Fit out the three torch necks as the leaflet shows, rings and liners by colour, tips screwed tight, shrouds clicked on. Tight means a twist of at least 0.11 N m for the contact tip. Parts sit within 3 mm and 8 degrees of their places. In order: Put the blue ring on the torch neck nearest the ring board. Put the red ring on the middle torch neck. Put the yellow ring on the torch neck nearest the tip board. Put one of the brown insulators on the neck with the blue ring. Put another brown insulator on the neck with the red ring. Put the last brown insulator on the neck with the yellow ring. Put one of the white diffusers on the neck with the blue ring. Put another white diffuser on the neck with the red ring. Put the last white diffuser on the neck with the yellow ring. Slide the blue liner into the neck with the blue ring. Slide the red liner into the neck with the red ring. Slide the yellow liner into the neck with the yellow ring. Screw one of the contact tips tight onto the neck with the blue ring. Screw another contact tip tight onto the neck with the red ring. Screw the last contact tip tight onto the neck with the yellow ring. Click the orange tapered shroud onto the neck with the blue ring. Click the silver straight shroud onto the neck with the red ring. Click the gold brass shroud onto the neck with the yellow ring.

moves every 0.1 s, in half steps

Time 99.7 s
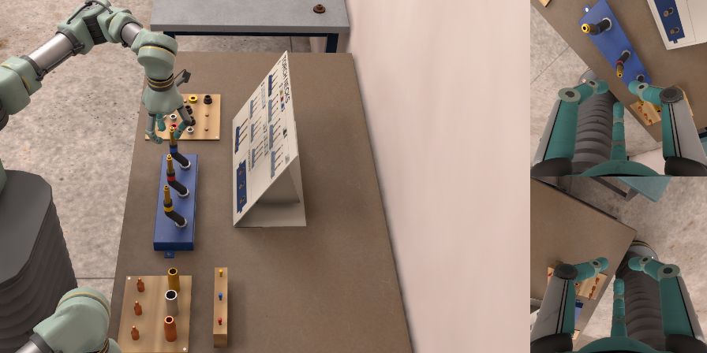C546 R443780390500600501400500506034t500474647i522513646m478513646e389728345 L452780557500600500600500495034t500525646i522487647m478487647e407737610

B497534506
B496543508
R497494510 B495551510
B494558511
B494562511
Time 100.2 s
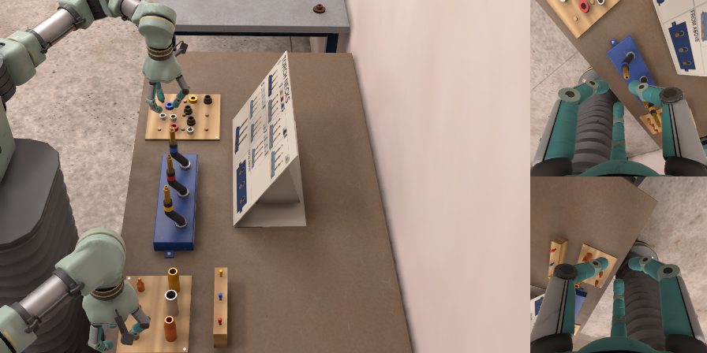C546 R445780422500600500400500502034t500474647i522513646m478513646e393728371 L448780590500600500600500498034t500525646i522487647m478487647e401737636

B494563512
B494563512
B494560512
B494556511
B495549509
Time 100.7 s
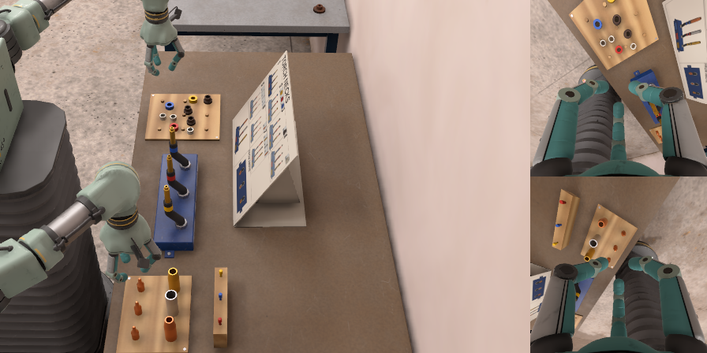C546 R446780460500600500400500498034t500474647i522513646m478513646e395728407 L442780627500600499600500503034t500525646i522487647m478487647e393737671

B496541507
B497531506
B498520504
B500509502
hold
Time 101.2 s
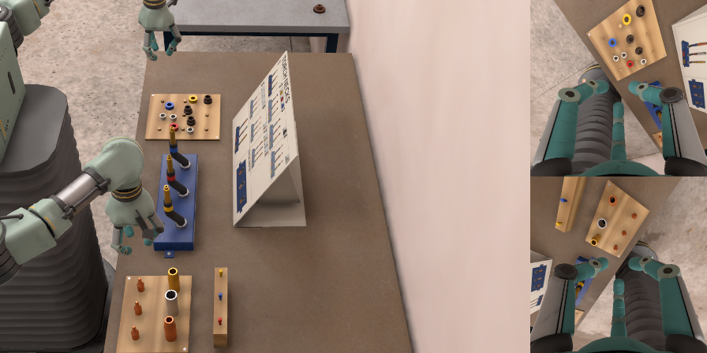C546 R445780473500600500400500496034t500474647i522513646m478513646e396729422 L439780640500600499600500504034t500525646i522487647m478487647e389737687

hold
hold
L497498505500500500500
hold
hold
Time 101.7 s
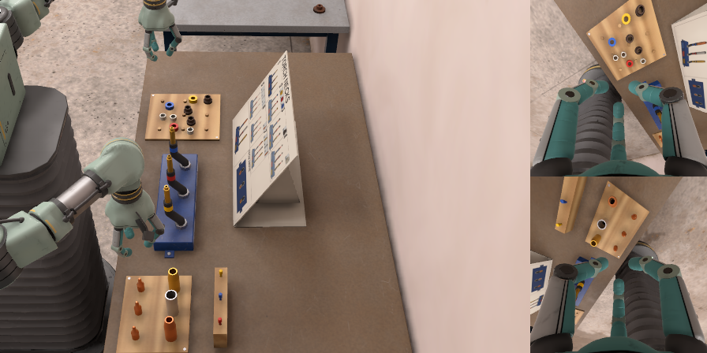C546 R445780473500600500400500497034t500474647i522513646m478513646e396728422 L439780640500600500600500504034t500525646i522487647m478487647e389737687

L498498499
hold
hold
hold
hold
E499499
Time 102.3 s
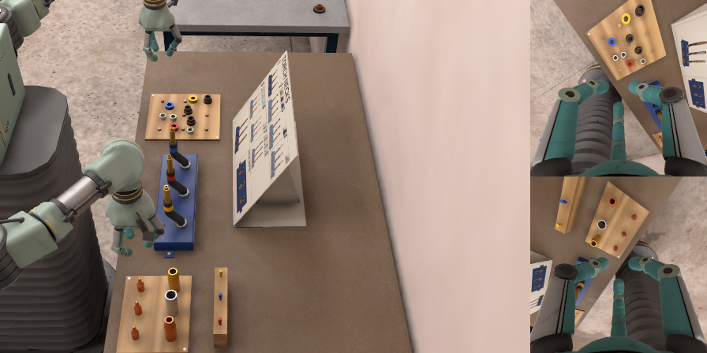C546 R446780472500600500400500497034t500474647i522513646m478513646e396728422 L439780640500600500600500504034t500525646i522487647m478487647e389737687

E484492
E455478
E423462
E401451
E399450
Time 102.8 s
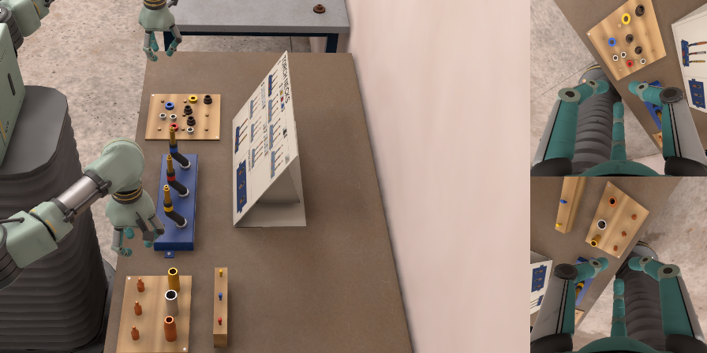C546 R446780472500600500400500497034t500474647i522513646m478513646e396729422 L439780640500600500600500504034t500525646i522487647m478487647e389737687

E418459
E450475
hold
hold
hold
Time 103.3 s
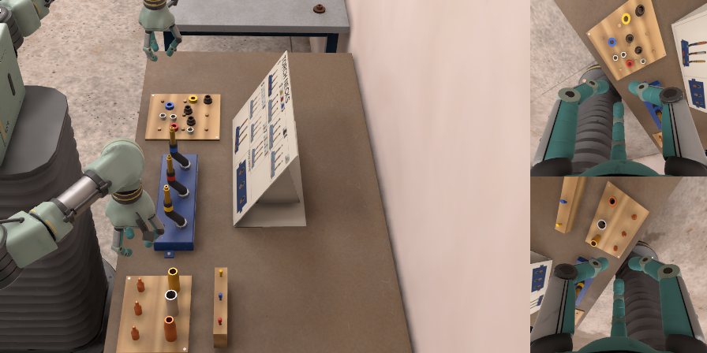C546 R446780472500600500400500497034t500474647i522513646m478513646e396729422 L439780640500600500600500504034t500525646i522487647m478487647e389737687

hold
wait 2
L498516506500512500500
L500538512500522500500
L499570520500532500500
L501594528500534500500
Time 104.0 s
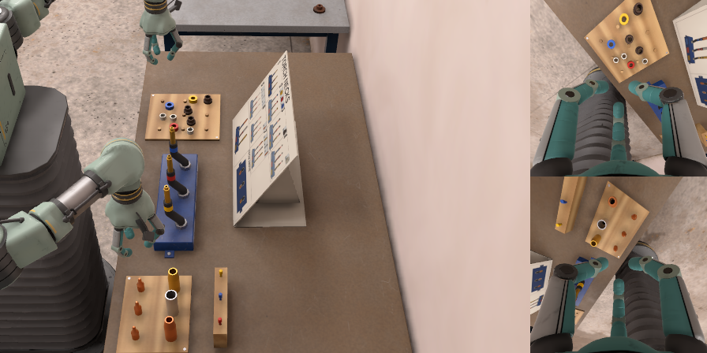C546 R445780472500600500400500497034t500474647i522513646m478513646e396728422 L439786641500600500600500494034t500525646i522487647m478487647e388739688

L501614534500534500500
L503626538500534498500
L502630540500534498500
L502630540500534498500
L501626534500534500500
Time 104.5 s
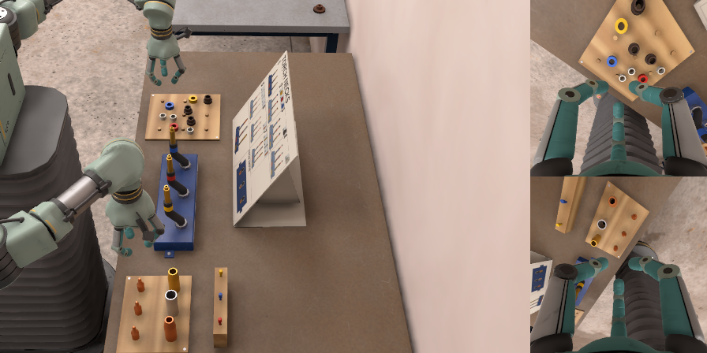C546 R445780473500600500400500497034t500474647i522513646m478513646e396729422 L440812649500600500595500469034t500525646i522487647m478487647e383749690

L499620528500534500500
L499598518500526498500
L498574510
L498542502500506498500
hold
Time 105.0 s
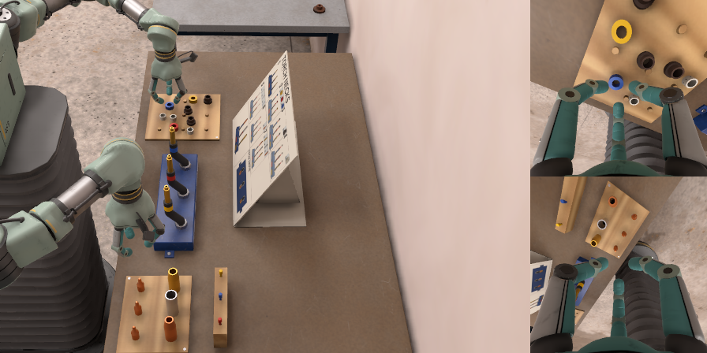C546 R446780473500600500400500497034t500474647i522513646m478513646e396729422 L441831653500600500589500454034t500525646i522487647m478487647e382757690

hold
hold
hold
L498498502
L498502506
L498504510
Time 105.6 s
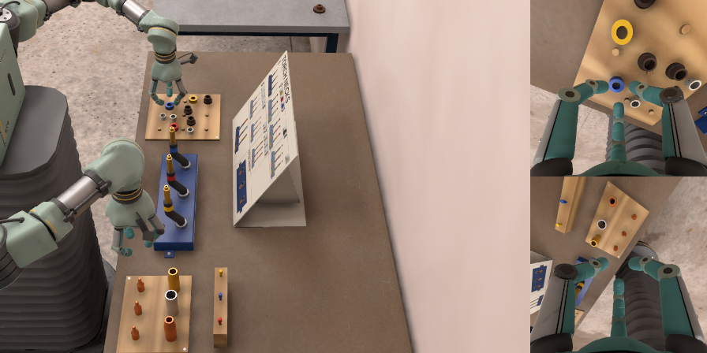C546 R446780472500600500400500497034t500474647i522513646m478513646e396728422 L441833653500600500589500454034t500525646i522487647m478487647e382757690

L498506510
L498508506
L498510504
L498510500
L498510500
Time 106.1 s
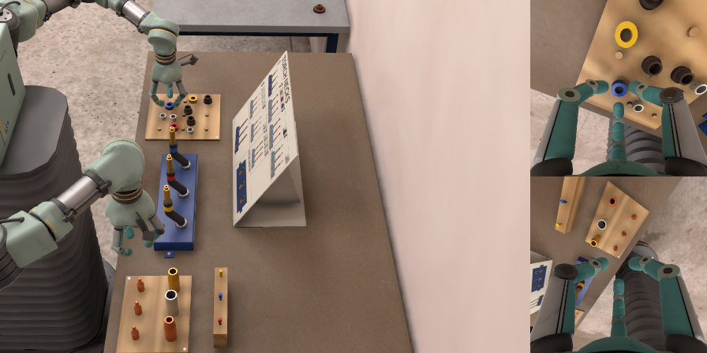C546 R446780472500600500400500497034t500474647i522513646m478513646e396729422 L440835654500600500589500454034t500525646i522487647m478487647e382758690

L498510500
L498510500
L498510500
L498510500
L498508500
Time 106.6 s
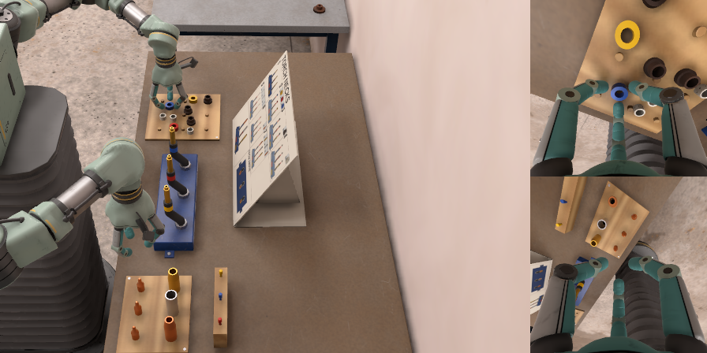C546 R446780472500600500400500497034t500474647i522513646m478513646e396728422 L440838655500600500589500454034t500525646i522487647m478487647e382759689

L498506498
L498506498
L498506498
L498504500
L498498500
hold
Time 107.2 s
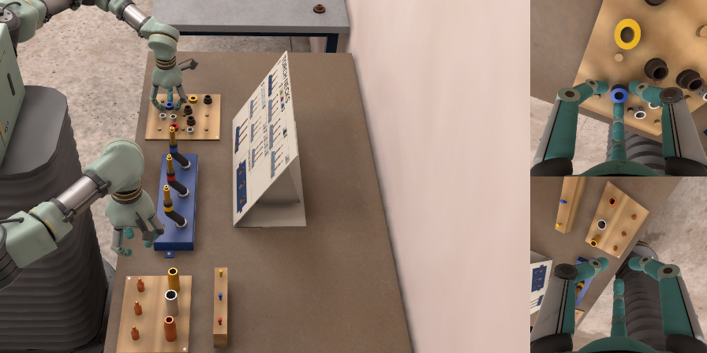C546 R445780472500600500400500497034t500474647i522513646m478513646e396728422 L440839654500600500589500454034t500525646i522487647m478487647e382760689

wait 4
Lt500497500i497502500m503502500
Lt500495500i495503500m505503500
hold
Lt500495500i495503500m505503500
Lt500499500i498501499m502501499
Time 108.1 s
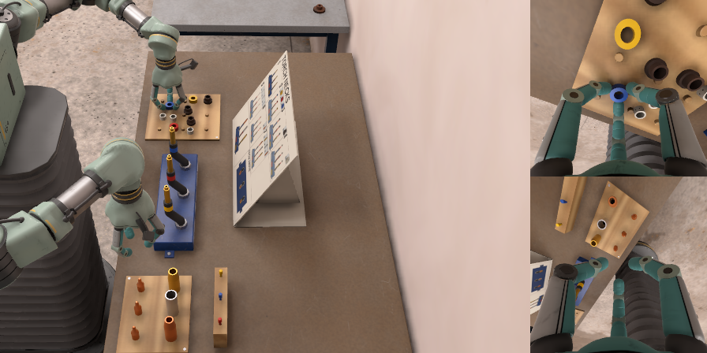C546 R445780472500600500400500497034t500474647i522513646m478513646e396728422 L440839654500600500589500454025t500521647i518490647m482490647e382760689

Lt500495498i493504497m507504497
L498498500t500492496i489506494m511506494
Lt500491496i488507494m512507494
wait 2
L498480498
L498462496
